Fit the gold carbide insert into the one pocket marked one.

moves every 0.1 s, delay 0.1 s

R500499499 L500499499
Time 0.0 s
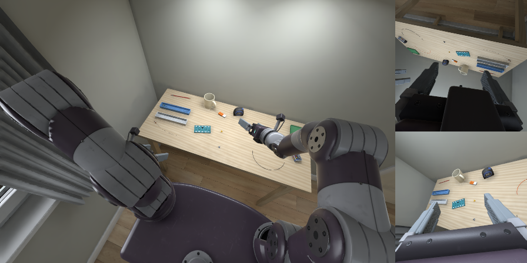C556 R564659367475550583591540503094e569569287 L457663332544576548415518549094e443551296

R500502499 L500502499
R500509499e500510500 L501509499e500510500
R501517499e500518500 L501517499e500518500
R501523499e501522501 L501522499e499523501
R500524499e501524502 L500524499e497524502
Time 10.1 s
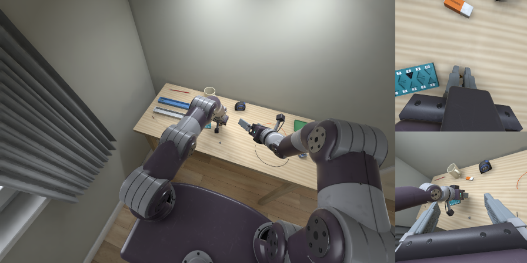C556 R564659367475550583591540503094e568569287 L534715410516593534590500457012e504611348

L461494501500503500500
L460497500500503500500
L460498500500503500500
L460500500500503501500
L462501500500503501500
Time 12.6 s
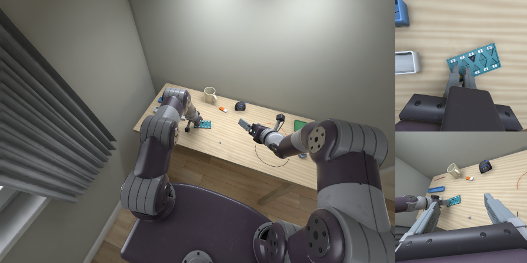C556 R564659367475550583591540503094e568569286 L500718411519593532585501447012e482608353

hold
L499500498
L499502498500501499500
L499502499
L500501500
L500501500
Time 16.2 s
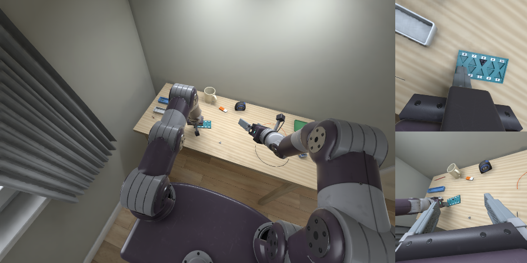C556 R564659367475550583591540503094e568569286 L498719409502593538600500496000e488605354

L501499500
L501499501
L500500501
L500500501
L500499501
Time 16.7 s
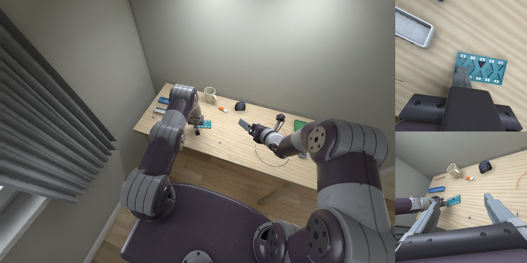C556 R564659367475550583591540503094e568569287 L499719411502592538600500496000e489606354

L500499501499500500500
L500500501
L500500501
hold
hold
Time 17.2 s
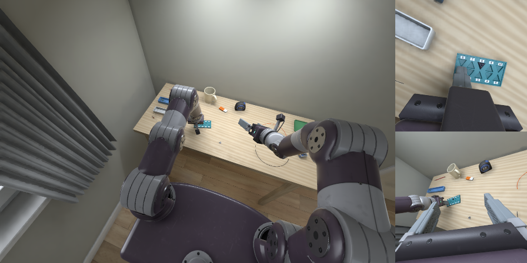C556 R564659367475550583591540503094e568569287 L499719412502593537600500496000e488606354

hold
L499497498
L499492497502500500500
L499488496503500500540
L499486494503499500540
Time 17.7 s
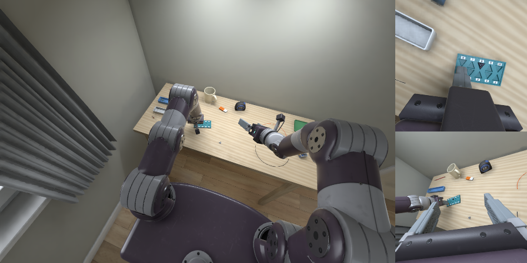C556 R564659367475550583591540503094e568569286 L498716411502592539600500496009e488604354

L498485491504499500540
L498486489504500500536
L498485488504501499500
Re502496507 L498484489503500499500
L496483483503500500500
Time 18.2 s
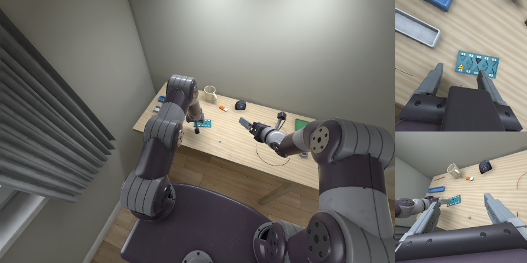C556 R564657367475550583591540503094e568567286 L498707407502590544600500496075e488593351

L493476475504500500500
L492474469505500500500
L492477469504500500500
L494485478502500500500
L497493490
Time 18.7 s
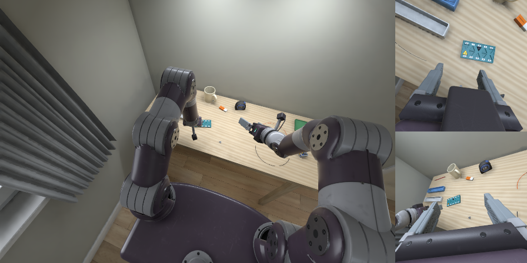C556 R564658367475550583591540504094e568567287 L494696394502586550600500496075e487580343

hold
hold
hold
hold
hold
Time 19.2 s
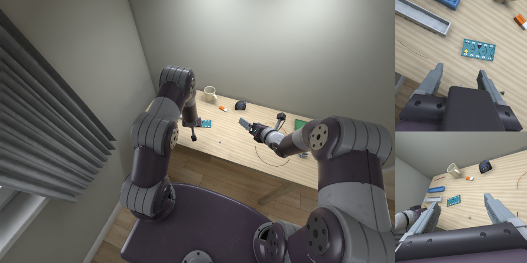C556 R564658367475550583591540503094e568567287 L494696393502587550600500496075e487580343

hold
hold
hold
hold
hold
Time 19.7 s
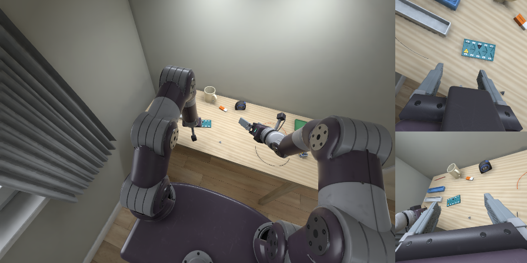C556 R564658367475550583591540503094e568567287 L494696393502587550600500496075e487580343

hold
hold
hold
hold
hold
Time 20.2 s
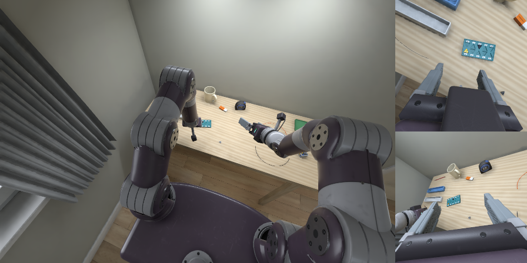C556 R564658367475550583591540503094e568567287 L494696393502587550600500496075e487580343

done
